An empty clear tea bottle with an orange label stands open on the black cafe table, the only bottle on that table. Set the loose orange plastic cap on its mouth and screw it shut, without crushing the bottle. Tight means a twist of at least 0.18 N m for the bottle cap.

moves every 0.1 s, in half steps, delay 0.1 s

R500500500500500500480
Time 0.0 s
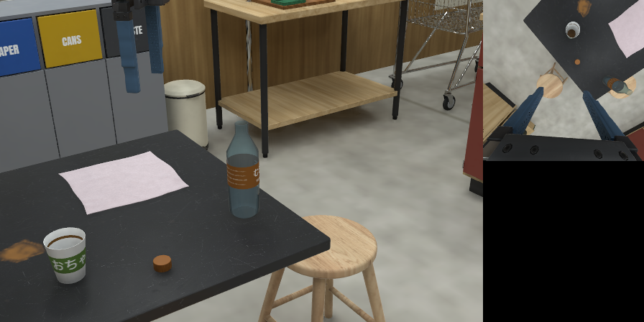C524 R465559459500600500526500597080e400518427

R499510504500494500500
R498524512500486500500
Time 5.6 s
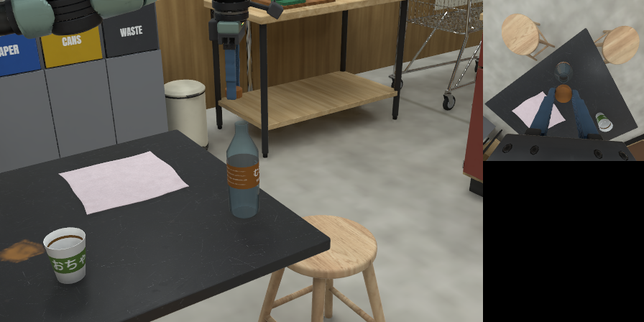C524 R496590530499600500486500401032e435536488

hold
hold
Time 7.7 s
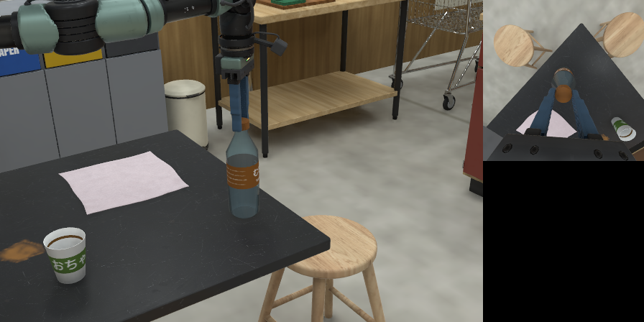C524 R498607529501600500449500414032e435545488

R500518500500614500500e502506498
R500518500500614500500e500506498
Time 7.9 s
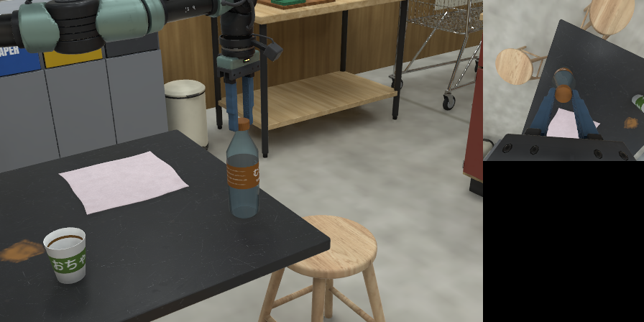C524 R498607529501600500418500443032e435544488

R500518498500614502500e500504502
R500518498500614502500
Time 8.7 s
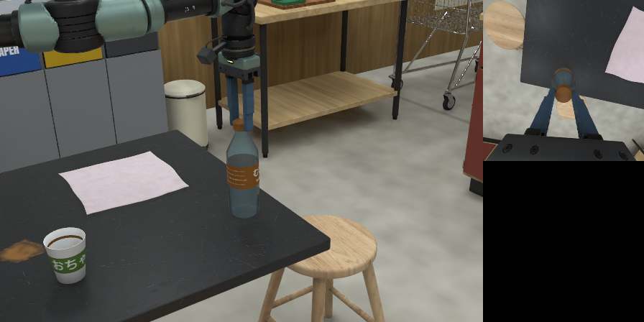C524 R499607529500600500456500590032e435544488

R498520500500614502500e498508498
R500522500500614502500e498506500
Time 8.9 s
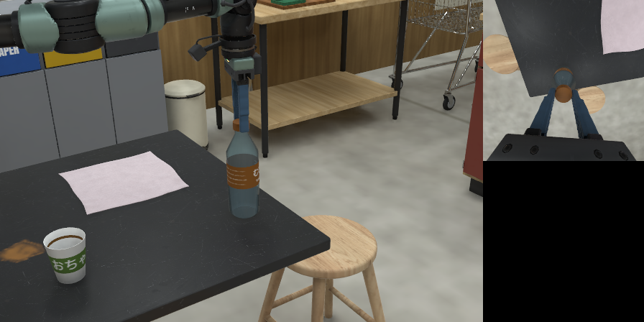C524 R499607529501600500498500600032e435544488

R500526500500614502500e498508500
R500530500500614500500e500512498
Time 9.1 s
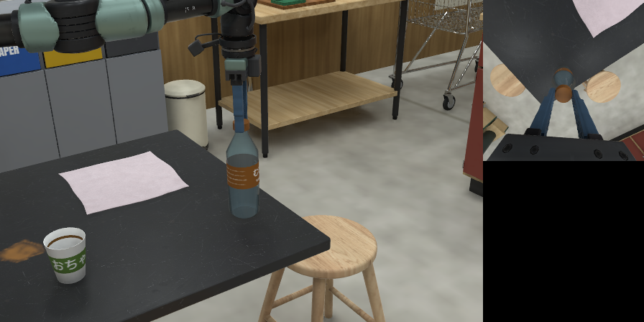C524 R499607529501600500539500592032e435544488

R498532500500614500500e503514495
R498534500502614502500e501516494
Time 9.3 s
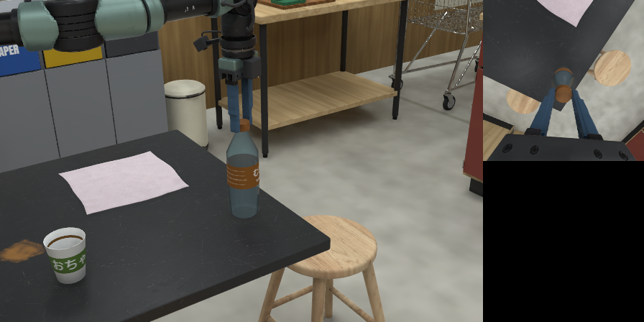C524 R499607529501600500574499567032e435544488

R500534500502612502500e502510498
R500534500500600502500
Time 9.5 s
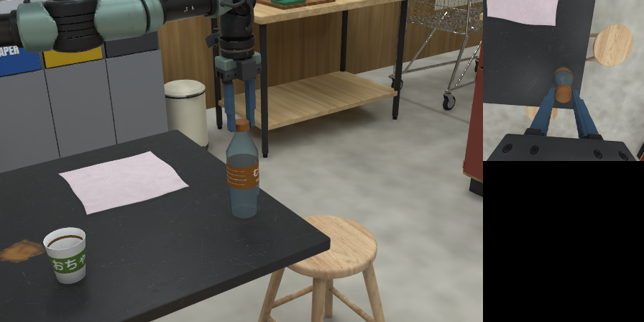C524 R499607529501600500595499531032e435544488

R500534500500584502500
R498534500500568502500
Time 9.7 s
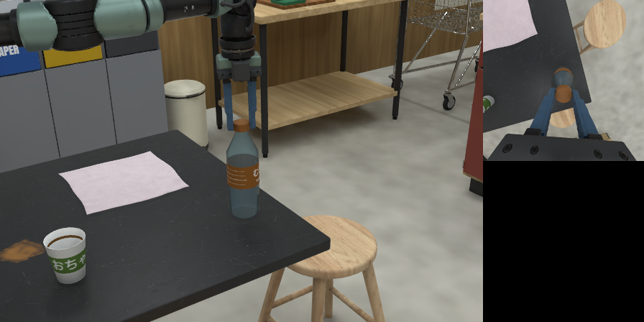C524 R499607529501600500600499496033e435544488

R498532500500552502500
R500518500500530502500
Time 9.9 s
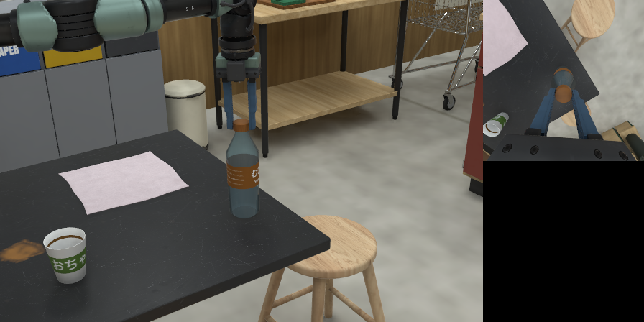C524 R498607529501600500597499474032e435544488

R500504500
R500502500
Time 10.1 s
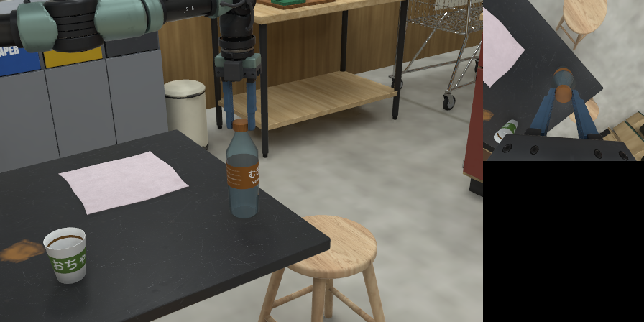C524 R499607529501600500594499466032e435544488

hold
hold
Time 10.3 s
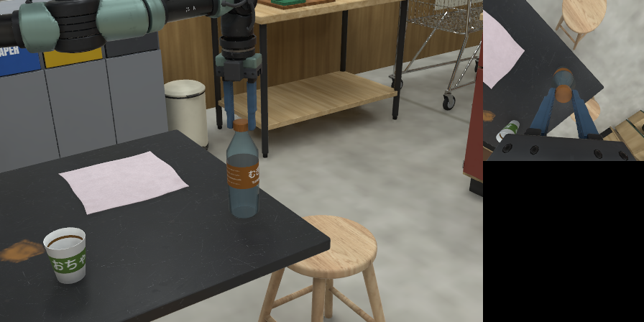C524 R499607529500600500594500466032e435544487

R500502500500500502522
hold
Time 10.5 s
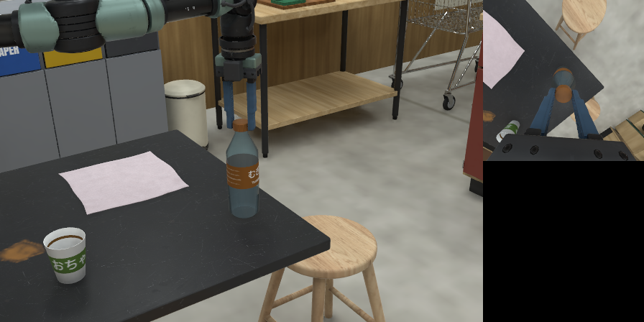C524 R499607529500600500594500466032e435544488

hold
hold
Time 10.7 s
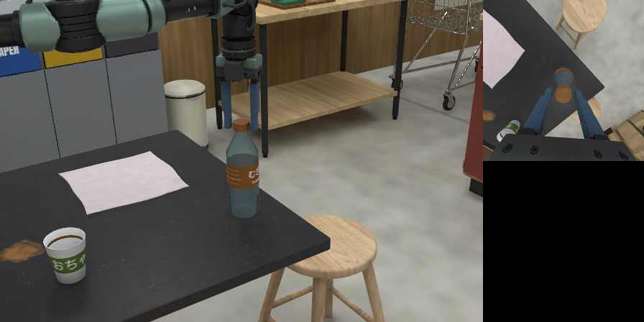C524 R499607529500600500594500466054e435544488

R500474500
R500430500
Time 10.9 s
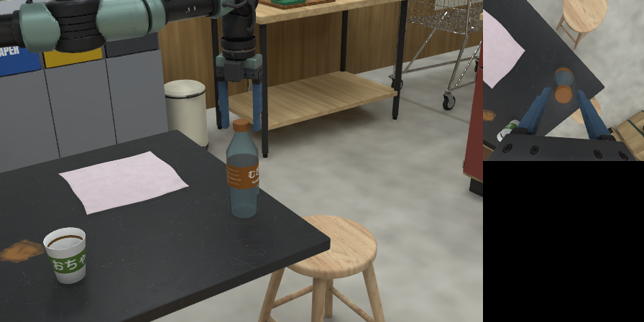C524 R498607529499600500594500466054e435543488

R500400500
R498394500e489444522
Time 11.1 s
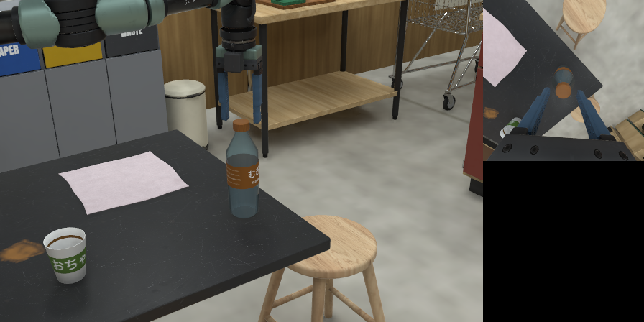C524 R499597529500600500594500466054e435538490

R498420500
R500462500500500500500
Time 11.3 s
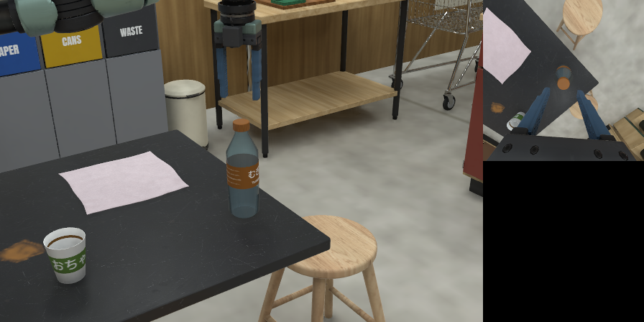C524 R498586529500600500594500466054e434533492

hold
hold
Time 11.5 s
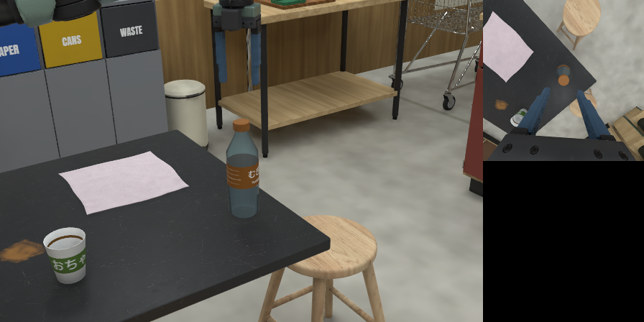C524 R498583529500600500594500466054e434532493

hold
hold
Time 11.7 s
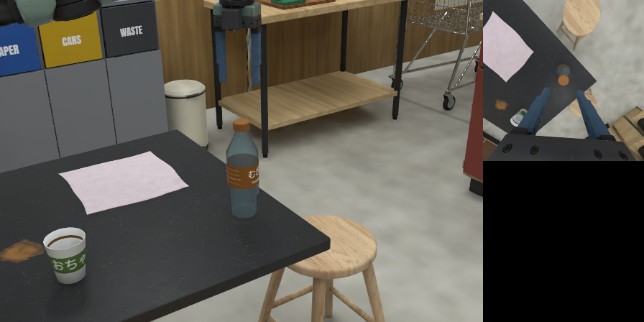C524 R498583529500600500594500466054e434532493

hold
hold
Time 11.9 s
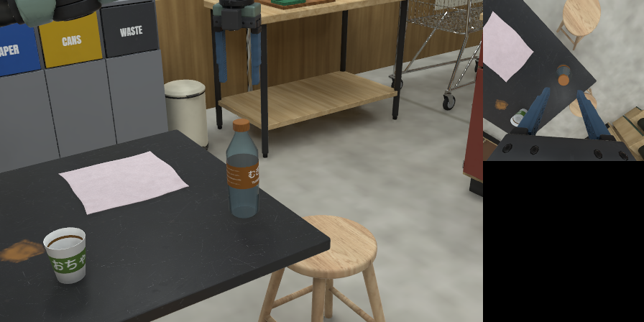C524 R498584529500600500594500466054e434532493

hold
hold
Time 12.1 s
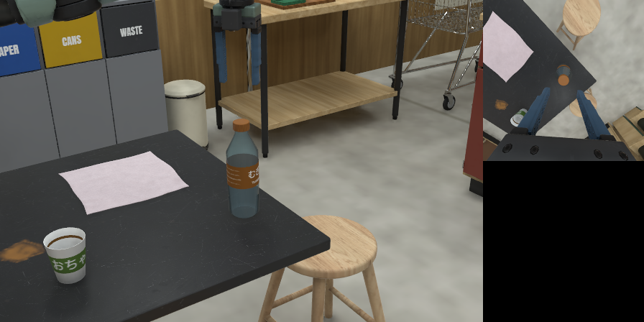C524 R498584529500600500594500466054e434532493

hold
hold
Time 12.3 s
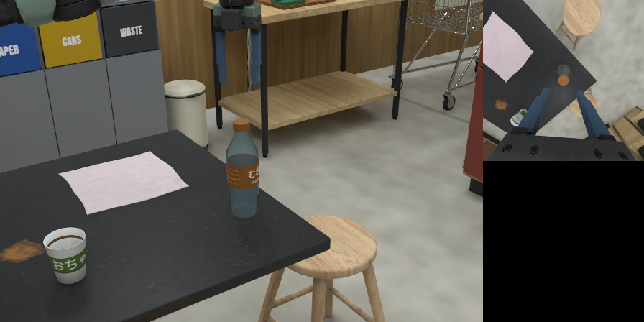C524 R498584529500600500594500466054e434532493

done
